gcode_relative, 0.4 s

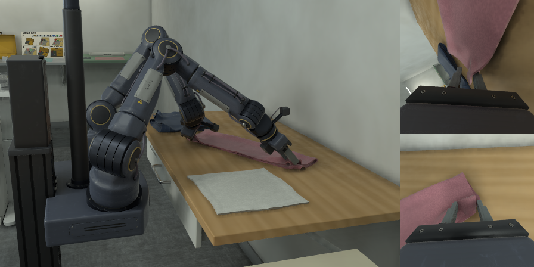R 632 -144 905, 70 6 -71, 9 -100 0, 45. L 406 211 902, 27 77 -58, -56 -37 -74, 26. Base. Camera -44 -1271 1354, 29 91 -28, 95 -30 3

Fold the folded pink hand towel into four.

T1 G91 G1 X-13.1 Y-18.2 Z4.8
T2 G91 G1 X-21.1 Y-12.6 Z3.6
